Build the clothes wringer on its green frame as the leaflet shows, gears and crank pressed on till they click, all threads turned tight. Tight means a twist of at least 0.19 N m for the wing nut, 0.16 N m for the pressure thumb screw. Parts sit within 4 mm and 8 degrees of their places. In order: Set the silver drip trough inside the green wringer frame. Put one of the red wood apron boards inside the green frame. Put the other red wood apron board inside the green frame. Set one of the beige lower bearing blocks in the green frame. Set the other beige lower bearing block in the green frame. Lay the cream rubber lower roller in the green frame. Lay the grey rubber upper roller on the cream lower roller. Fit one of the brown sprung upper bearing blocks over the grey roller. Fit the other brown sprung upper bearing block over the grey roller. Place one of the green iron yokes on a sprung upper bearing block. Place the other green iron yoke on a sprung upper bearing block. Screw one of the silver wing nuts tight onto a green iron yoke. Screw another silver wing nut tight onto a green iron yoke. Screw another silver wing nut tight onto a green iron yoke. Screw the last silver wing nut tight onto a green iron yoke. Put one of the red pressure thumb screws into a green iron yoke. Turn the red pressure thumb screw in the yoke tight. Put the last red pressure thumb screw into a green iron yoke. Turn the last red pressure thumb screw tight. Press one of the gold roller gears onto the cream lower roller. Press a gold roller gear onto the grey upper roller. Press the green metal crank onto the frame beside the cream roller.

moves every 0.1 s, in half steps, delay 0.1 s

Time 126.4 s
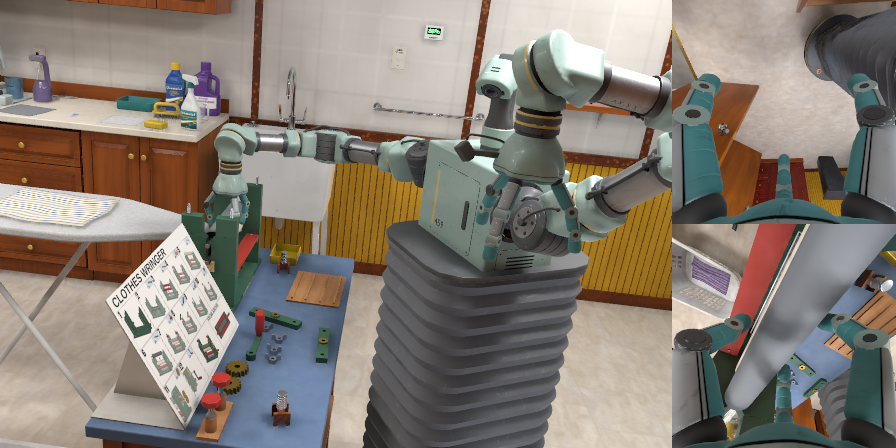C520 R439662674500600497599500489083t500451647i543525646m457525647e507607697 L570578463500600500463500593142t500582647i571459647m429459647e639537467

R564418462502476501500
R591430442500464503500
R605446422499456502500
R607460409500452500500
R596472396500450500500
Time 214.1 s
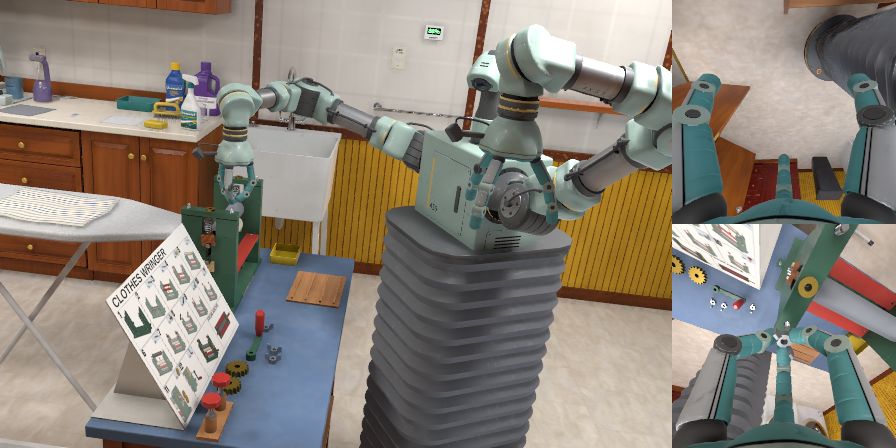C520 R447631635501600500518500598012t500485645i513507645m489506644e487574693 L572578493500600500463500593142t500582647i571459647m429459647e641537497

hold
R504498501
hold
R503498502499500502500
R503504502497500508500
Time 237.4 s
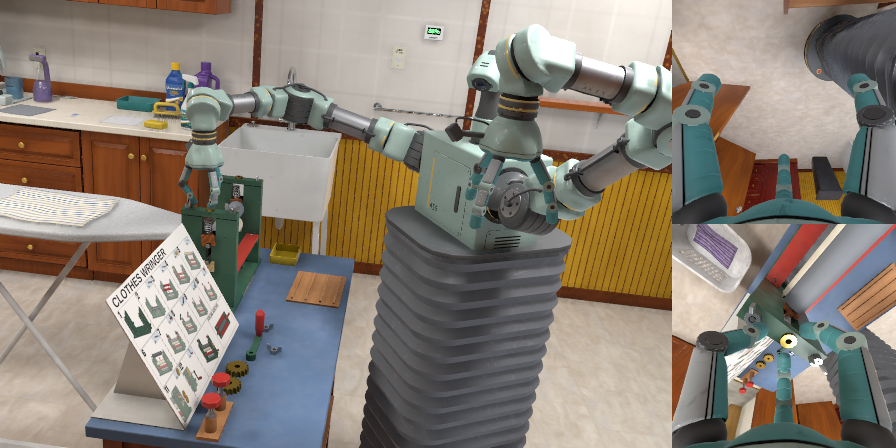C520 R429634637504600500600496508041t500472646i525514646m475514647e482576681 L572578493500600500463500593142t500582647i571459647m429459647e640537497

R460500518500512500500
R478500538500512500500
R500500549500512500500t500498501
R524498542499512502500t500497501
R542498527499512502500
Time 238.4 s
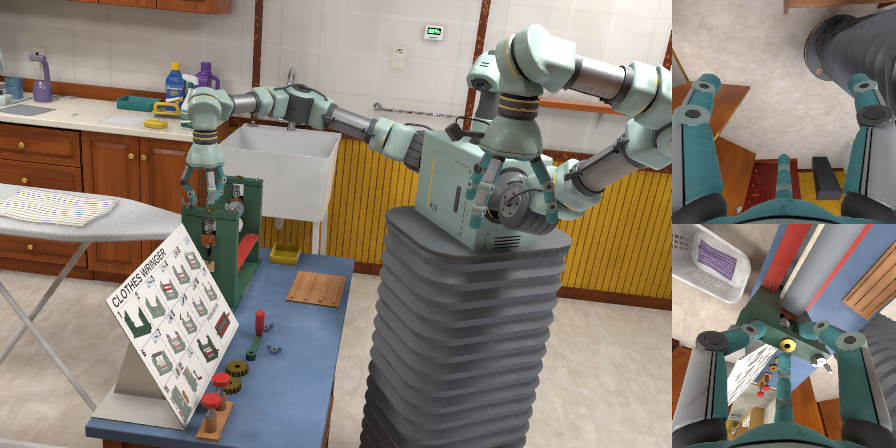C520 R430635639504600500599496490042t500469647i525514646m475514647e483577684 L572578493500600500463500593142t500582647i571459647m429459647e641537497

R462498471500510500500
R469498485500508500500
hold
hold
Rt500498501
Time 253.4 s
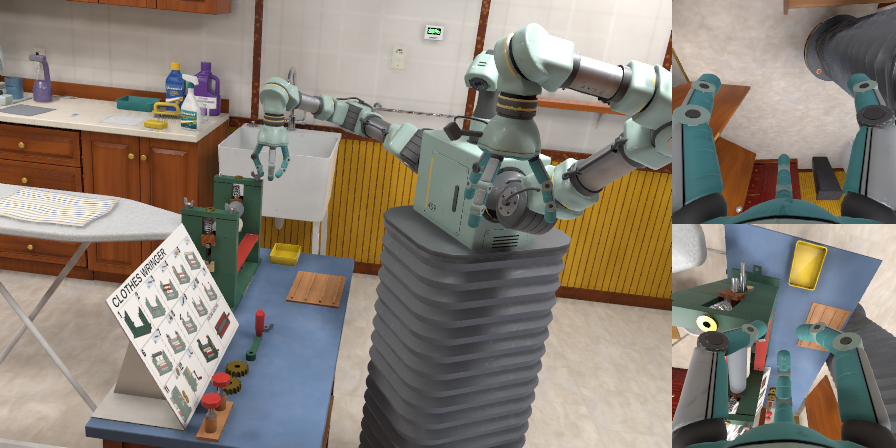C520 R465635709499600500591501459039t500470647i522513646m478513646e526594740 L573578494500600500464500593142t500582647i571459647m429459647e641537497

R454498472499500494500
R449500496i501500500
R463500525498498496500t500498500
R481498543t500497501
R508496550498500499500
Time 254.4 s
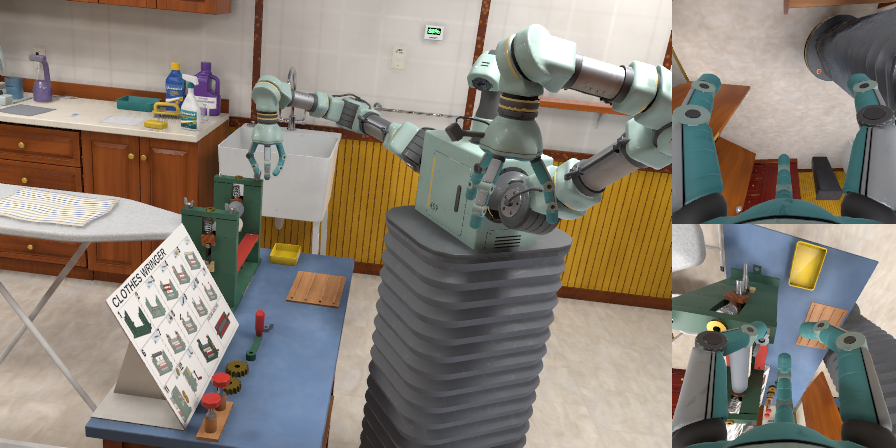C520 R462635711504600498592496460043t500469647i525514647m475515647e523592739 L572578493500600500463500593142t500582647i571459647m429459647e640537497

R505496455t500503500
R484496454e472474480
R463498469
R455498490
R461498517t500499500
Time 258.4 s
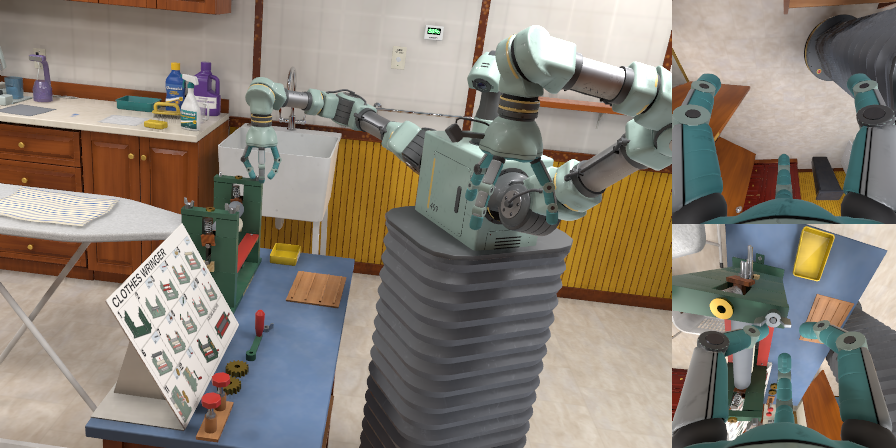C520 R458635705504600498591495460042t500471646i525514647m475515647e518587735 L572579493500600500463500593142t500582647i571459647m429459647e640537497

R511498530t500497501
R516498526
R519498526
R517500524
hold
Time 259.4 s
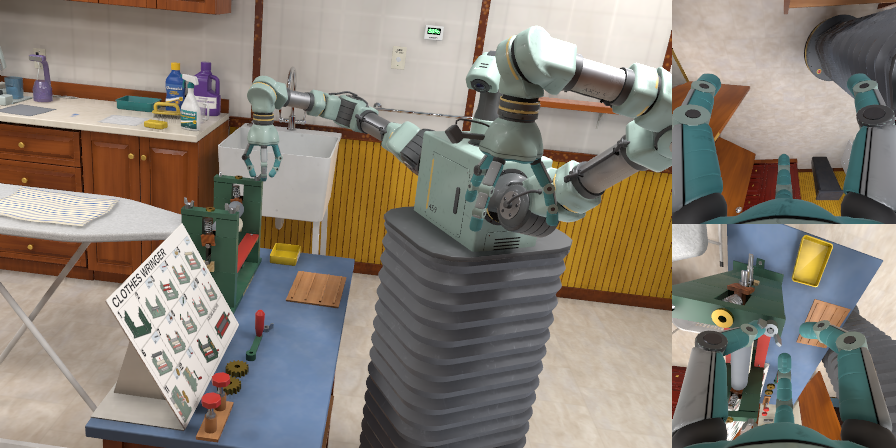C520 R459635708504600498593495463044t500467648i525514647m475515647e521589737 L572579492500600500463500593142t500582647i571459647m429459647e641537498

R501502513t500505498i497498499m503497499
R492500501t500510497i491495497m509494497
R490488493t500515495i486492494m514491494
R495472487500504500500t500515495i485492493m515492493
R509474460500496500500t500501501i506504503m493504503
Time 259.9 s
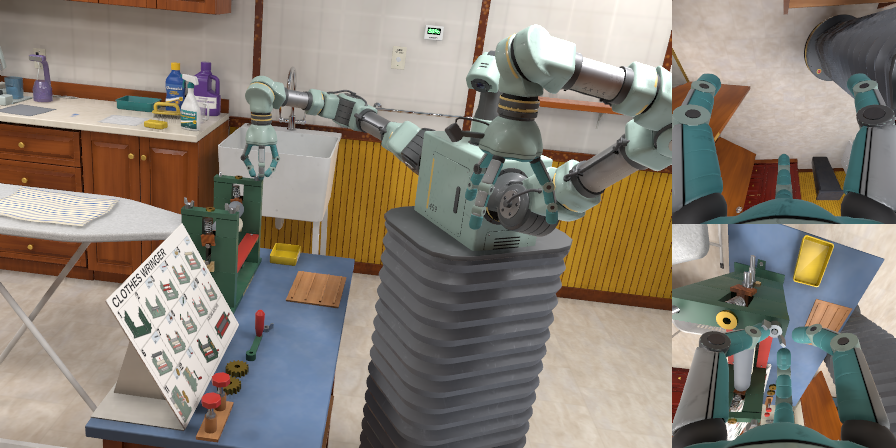C520 R457635708504600498592495461022t500474646i514508643m486508643e520588736 L572578493500600500464500593142t500582647i571459647m429459647e641537498

R521486426502486501500
R531508387502476501500t500493503
R535522361500470503500
R541530350499466502500
R543534347498464503500e450482457
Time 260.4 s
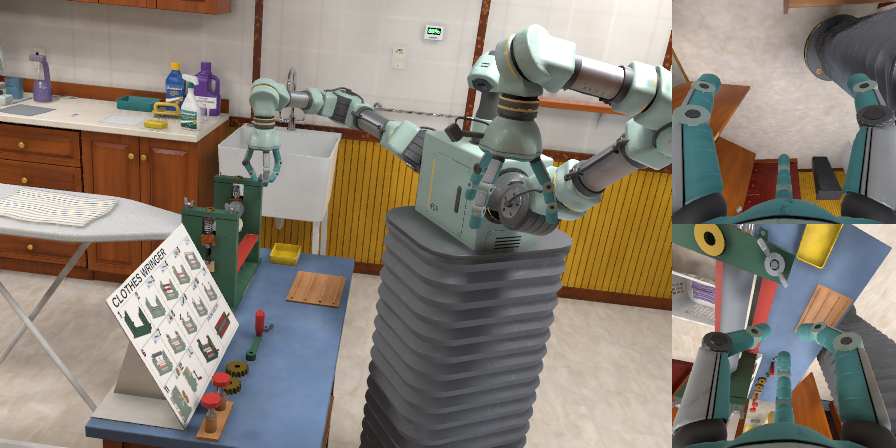C520 R462635688503600499597497474036t500474647i522513647m477513647e515585733 L572578493500600500463500593142t500582647i571459647m429459647e640537497

R546540349497464500500
R546544349497464500500
R548552350497464500500
R545556350498464503500
R541566357498464503500
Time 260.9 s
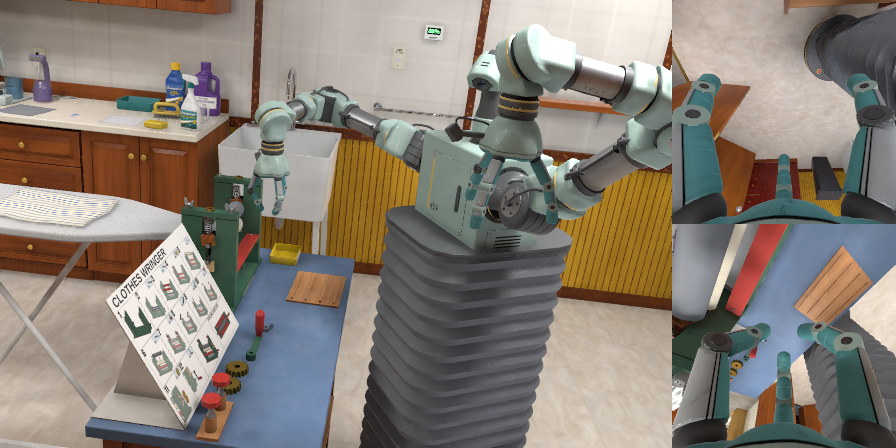C520 R470644656502600500600498501037t500474647i522513647m477513647e502582721 L572578493500600500463500593142t500582647i571459647m429459647e640537497

R535576365499462502500
R525590378497462500500
R516602388497462500500e439544393
R505616400498464503500e448556394
R499626408499464502500e454568396
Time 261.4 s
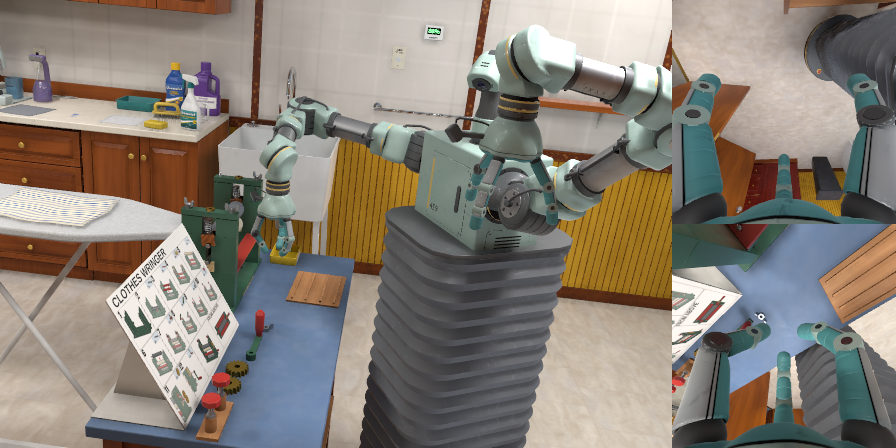C520 R476663629502600500596498528037t500474647i522513647m477513647e487588699 L572579492500600500463500593142t500582647i571459647m429459647e640537497

R493630417499466502500e463572400
R492626425499468502500e474576405
R493612444498476503500
R497588466499484502500
R498554486499492502500
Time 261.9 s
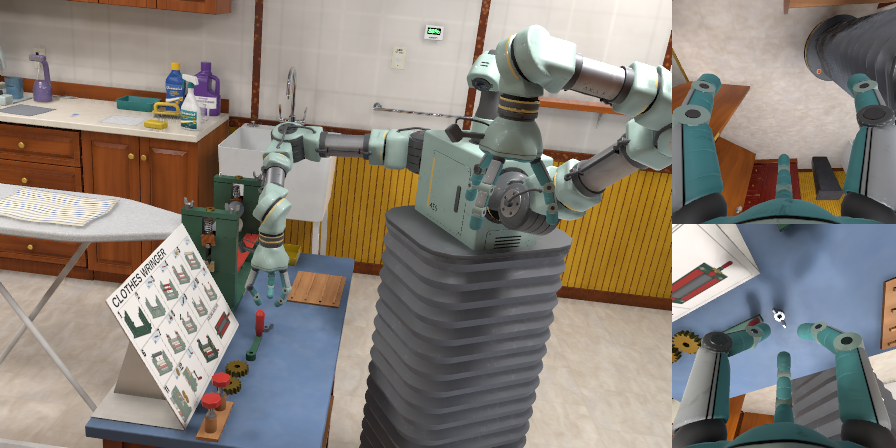C520 R474689612501600500587499549037t500474647i522513647m477513647e479602678 L572578492500600500463500593142t500582647i571459647m429459647e641537497

hold
hold
hold
hold
hold
hold
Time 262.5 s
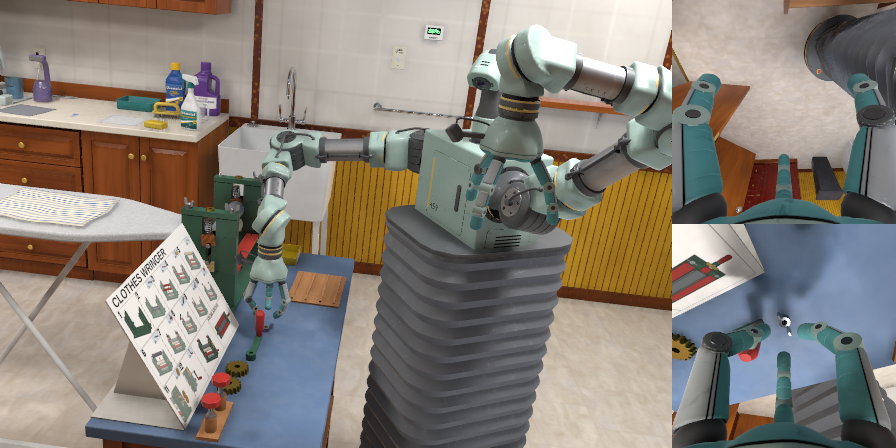C520 R474695611500600500586500551037t500474647i522513647m477513647e479607675 L572579492500600500463500593142t500582647i571459647m429459647e641537497

R500498503
R499498504
hold
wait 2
R503528502
R502554504499500502500
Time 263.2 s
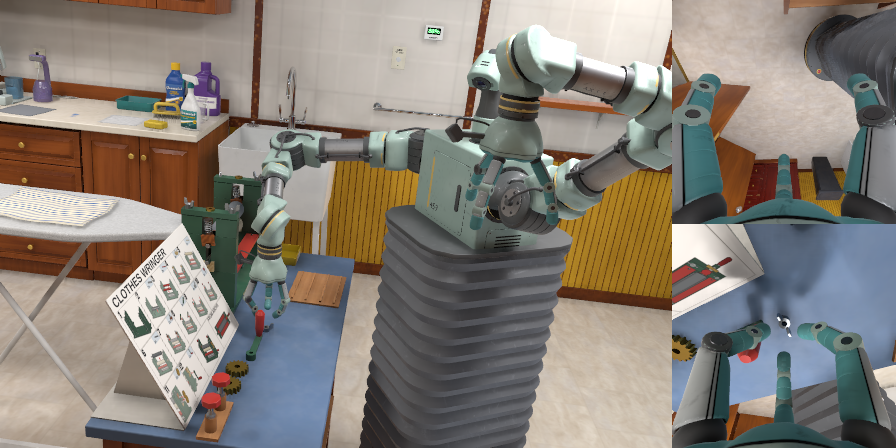C520 R473695611500600500586500551037t500474647i522513647m477513647e479607675 L572579492500600500463500593142t500582647i571459647m429459647e641537497

R504572505
R502562504
R503540502
hold
hold
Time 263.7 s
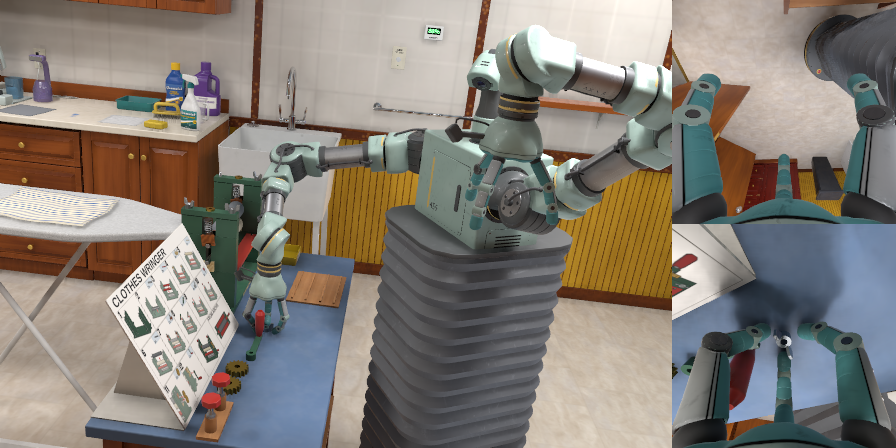C520 R474706611500600500586500551036t500474647i522513647m477513647e480615674 L572579492500600500463500593142t500582647i571459647m429459647e641537497

Rt500499500
hold
Rt500505500i497498500m503498500
Rt500512500i490494500m510494500
hold
Rt500504498i495497498m505497498
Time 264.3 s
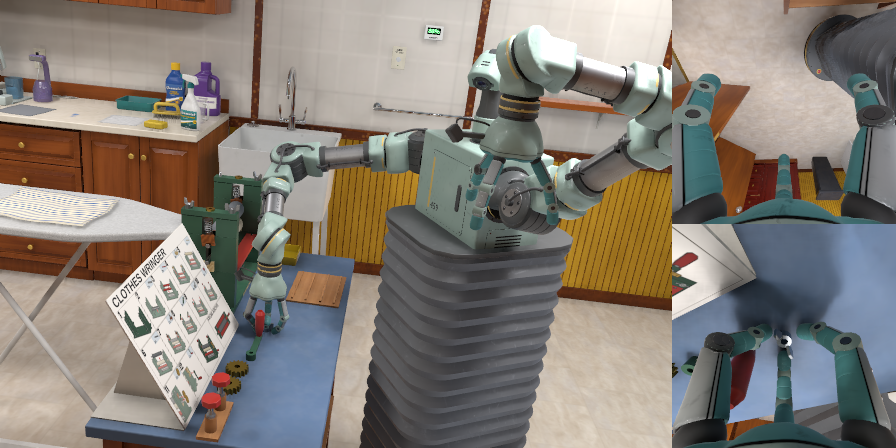C520 R474706611499600500586501551029t500478647i520512647m480512647e480615674 L572579492500600500463500593142t500582647i571459647m429459647e640537497

R502504504t500509496i489494495m511494495
Rt500513494i484491491m515491491
R502498504m514492492
R505478511i485491492
R508454520500498500500m514493493
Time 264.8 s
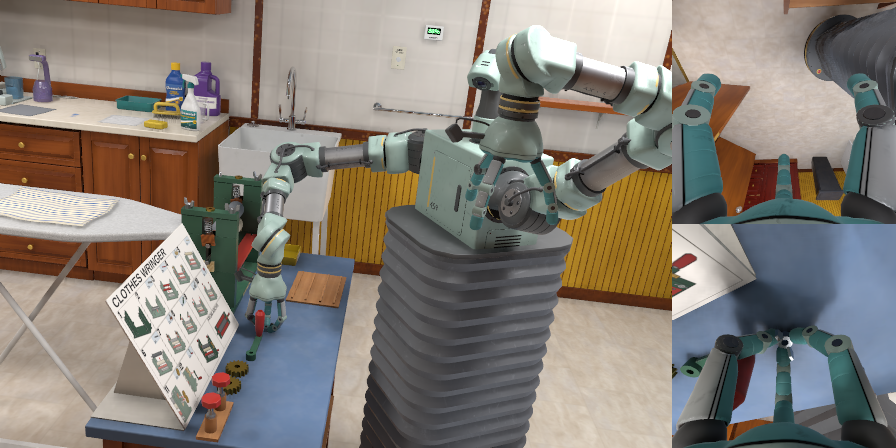C520 R473707611499600500586501551013t500487645i513508645m488506645e480615674 L572579492500600500463500593142t500582647i571459647m429459647e641537497

R513420544500496500500
R522396569498494499500m514494493
R527380590498492499500
R528374601498490499500
R525374603501490498500e541414608
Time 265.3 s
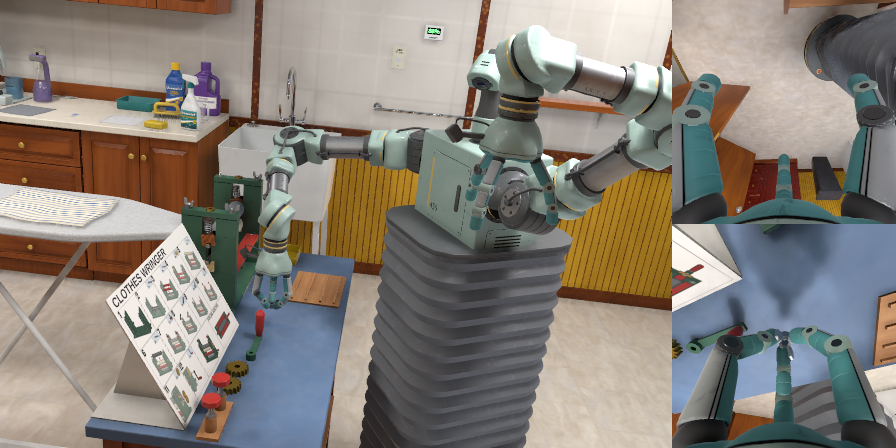C520 R476691621499600499584501554012t500487645i513508645m488507645e482604686 L572579492500600500463500593142t500582647i571459647m429459647e641537497

R519378604501490498500e551418605
R509384605501492498500
R499390605501492498500
R482400608501490498500
R468408607501490498500
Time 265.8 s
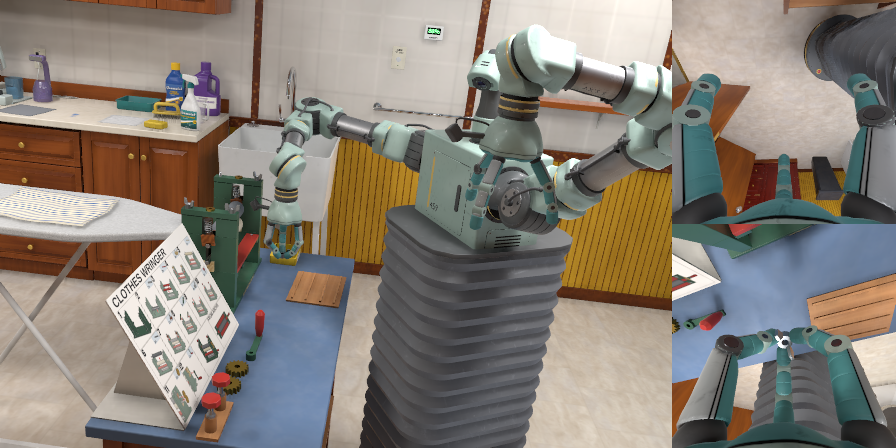C520 R480666643500600499580501559012t500487645i513508645m488507645e493588710 L572578493500600500463500593142t500582647i571459647m429459647e640537497

R451416610500490500500
R438424611502490501500
R423432612502490501500
R410440613502490501500
R402444614502490501500
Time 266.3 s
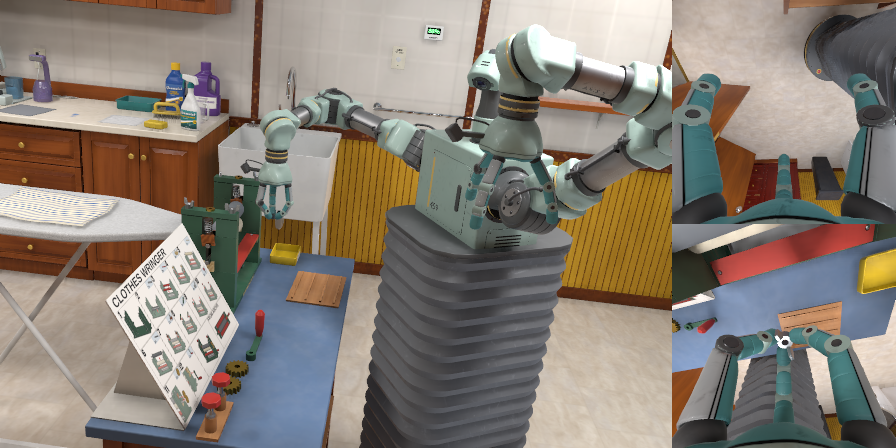C520 R469648667500600499576501565012t500487645i513508645m488507645e507584726 L572578493500600500463500593142t500582647i571459647m429459647e640537497

R398448616502490501500
R396448615502490501500e493470485
R396450615502490501500e478466472
R395448612502490501500
R399448610502490501500i485490491m514495493
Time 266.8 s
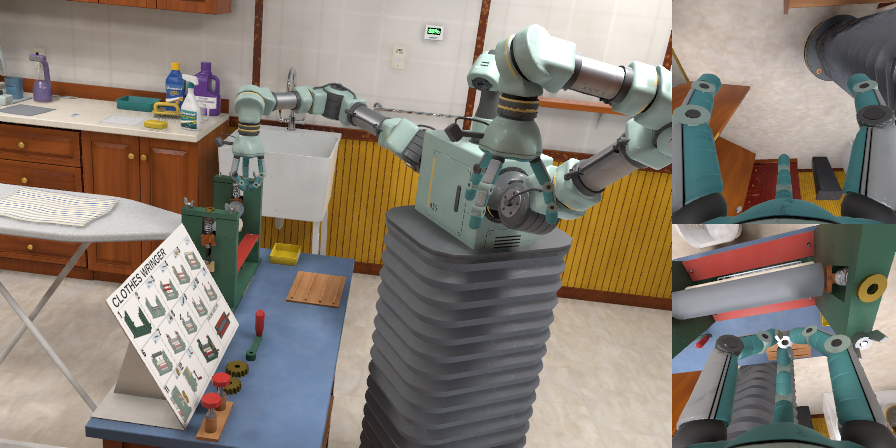C520 R447638691500600499571501570012t500487645i513508645m488507645e509580726 L572579493500600500463500593142t500582647i571459647m429459647e640537497

R410456598502492501500e446482437
R424466583502492501500
R448492556
R470512532
R488520513
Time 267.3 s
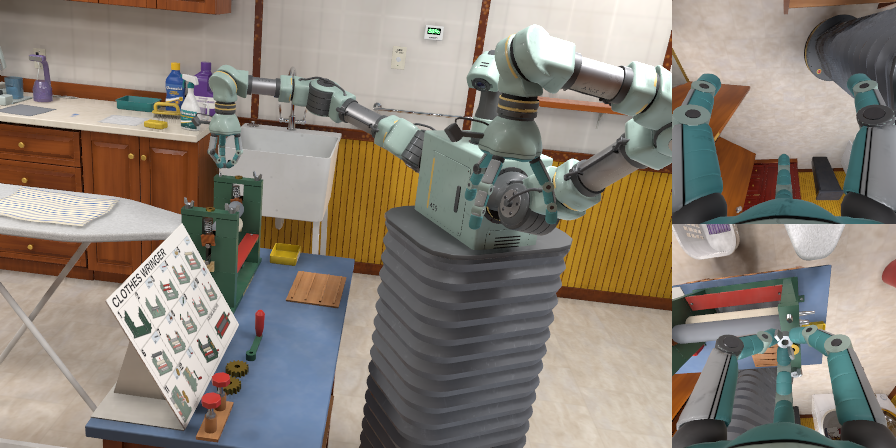C520 R429630711501600498567501574012t500487645i514507645m488507645e499576714 L572578493500600500463500593142t500582647i571459647m429459647e640537497

hold
hold
R503498500502500501500
hold
hold
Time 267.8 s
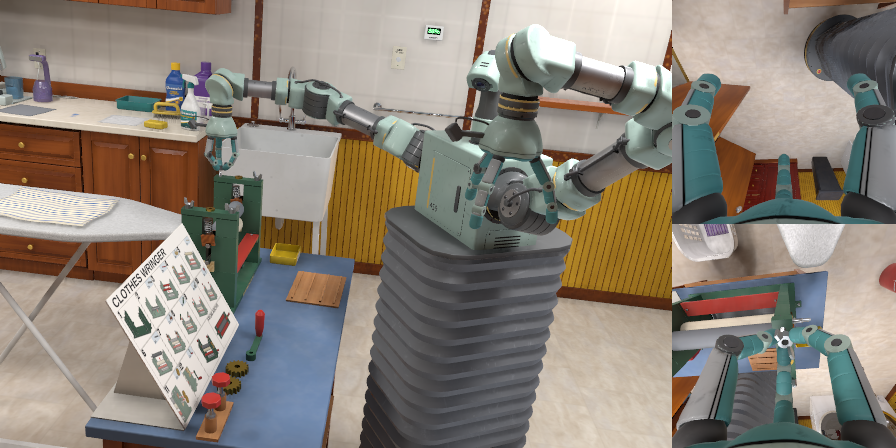C520 R427633713500600499567501574012t500487645i514507645m488507645e497578713 L572578493500600500463500593142t500582647i571459647m429459647e641537497

R502502497
R503508495499500502500
R503514495
R505514496
R504514498i484492491
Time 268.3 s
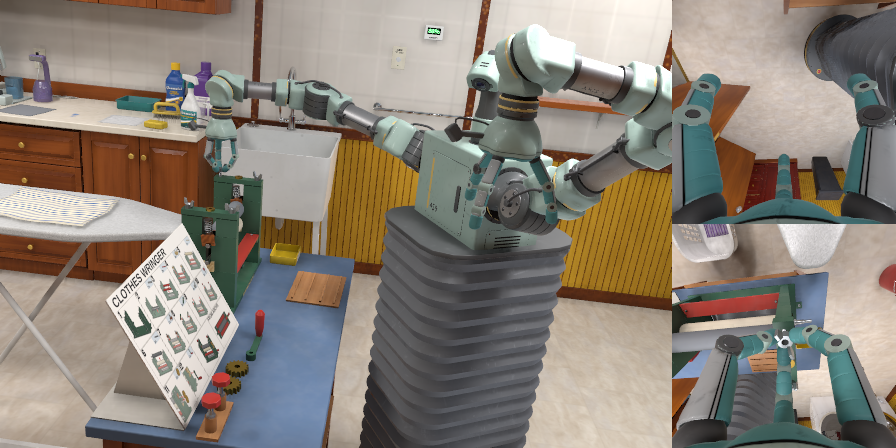C520 R426634713500600499567501574012t500487645i514507645m488507645e497579714 L572578493500600500463500593142t500582647i571459647m429459647e640537497

R503512500500502500500
R503508500500520500500
R503504500500542500500
R503504500500572500500
R502504501500594500500
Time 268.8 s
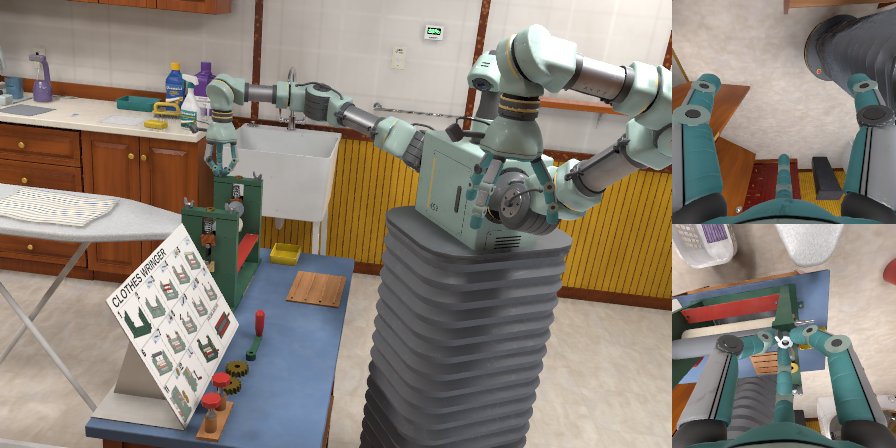C520 R427636712499600499574501568012t500487645i514508645m489507645e498580714 L572578493500600500463500593142t500582647i571459647m429459647e640537497

R502504501500608500500
R502504501500614500500
R502504501500614500500
R502504501500610500500
R502504501500582500500
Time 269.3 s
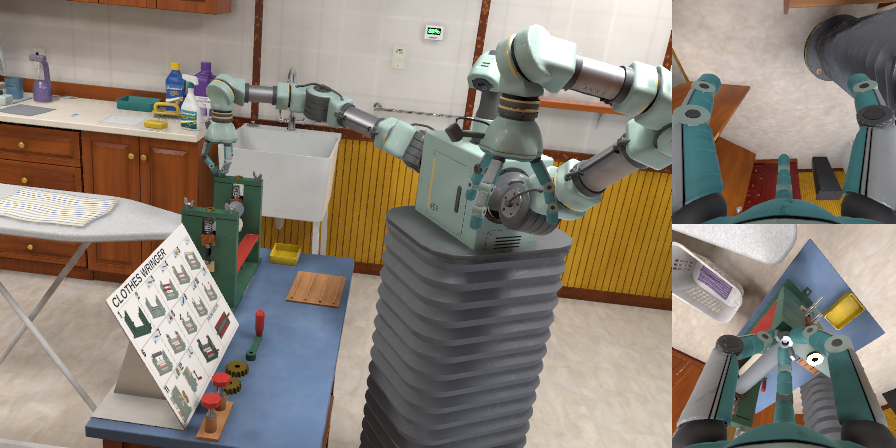C520 R426636712498600500600502500012t500487645i514508645m489508645e498581715 L572578493500600500463500593142t500582647i571459647m429459647e640537497

hold
hold
hold
hold
R507500500t500505498i491495496m507497497
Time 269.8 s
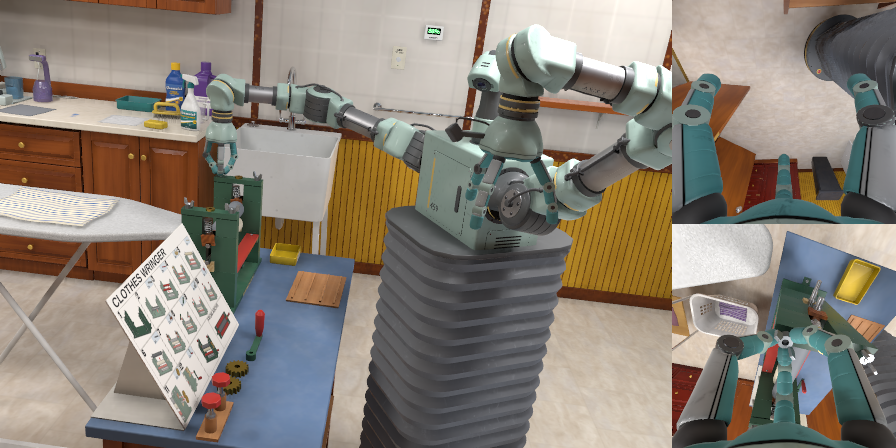C520 R426636713498600500594502465012t500487645i514508645m489508645e498581715 L572578493500600500463500593142t500582647i571459647m429459647e640537497

R513496499t500501500i499499500m501500500
R531490508500500497500t500499500i501501500m499501500
R548486515t500498499i502502500m498502500
R562486512498502496500t500499499i503503500m498504500
R568490504t500498498i507504500m495507500
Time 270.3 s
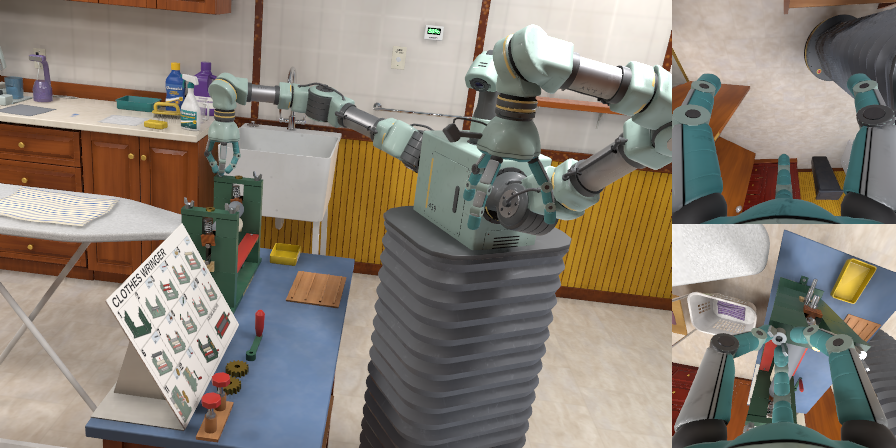C520 R429635712499600500594501466023t500476648i515509646m483503646e500581718 L571579492500600500463500593142t500582647i571459647m429459647e641537497

R560494489t500498497i508505501m494511500
R539494462498500496500t500501496i507504501
R505494452m495503501
R476496454
R458498470501500496500m499500500
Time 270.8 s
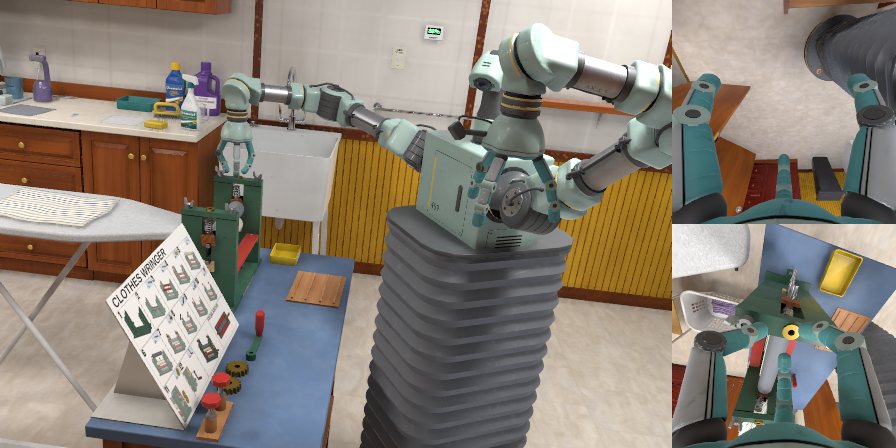C520 R438634709501600499594499465041t500471645i524514647m476515646e506582724 L573578494500600500463500593142t500582647i571459647m429459647e641537497

R453498494
R465498522500500497500t500499501i501500500
R480498542t500498501
R504496550498500499500t500498501
R523496543t500498501
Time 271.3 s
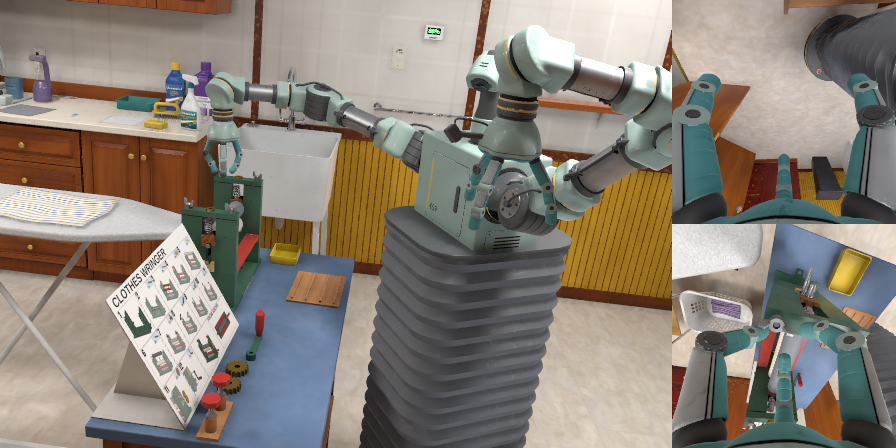C520 R429635710503600499594497465041t500472645i525514647m475515646e498580715 L572579492500600500463500593142t500582647i571459647m429459647e640537497

R540496526500500497500
R548498505t500500501
R543498481
R531498463t500502500
R508496454t500503500
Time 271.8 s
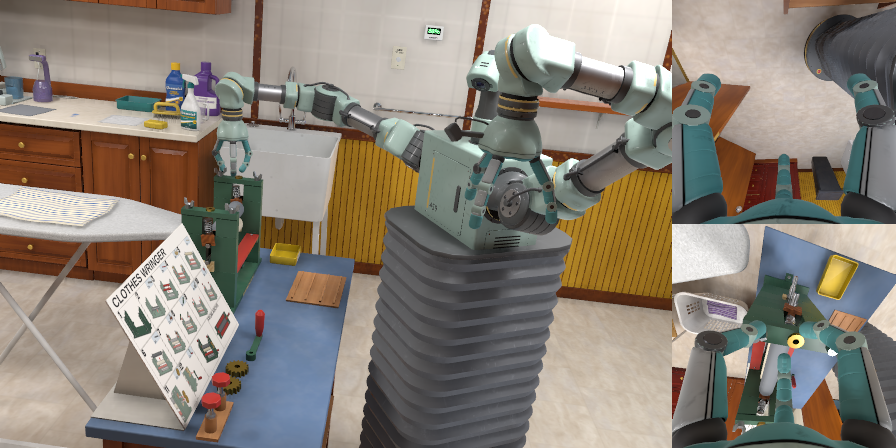C520 R437635713504600499593496465044t500468647i525514647m475515646e504581721 L572578493500600500463500593142t500582647i571459647m429459647e640537497

R486496451t500503500
R464496464t500502500
R456498486
R459498513t500499500
R471498534t500497500
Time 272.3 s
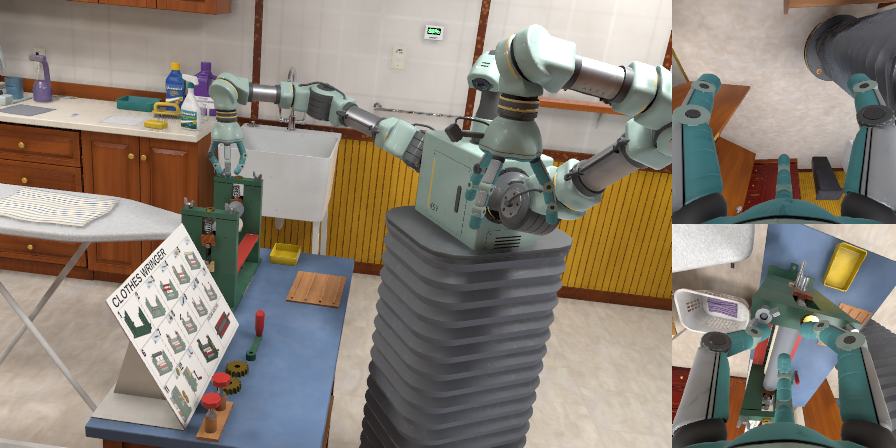C520 R432635706505600499593495465040t500474646i525514647m475515646e500580717 L572579492500600500463500593142t500582647i571459647m429459647e640537497

R496498547
R519498546t500497500
R540498531
R548498512
R544496487
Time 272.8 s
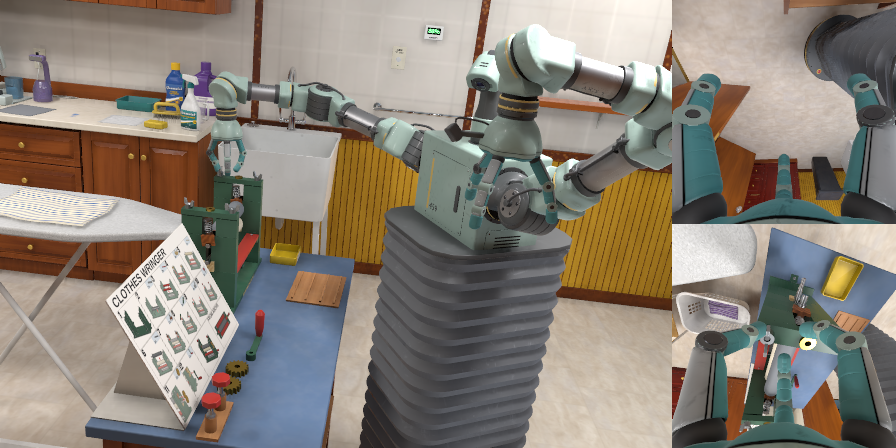C520 R433635714505600499593495465043t500469647i525514647m475515646e500580717 L572578493500600500463500593142t500582647i571459647m429459647e641537497

R533496467
R513496455t500502500
R493498451t500503500
R470498459
R458498480
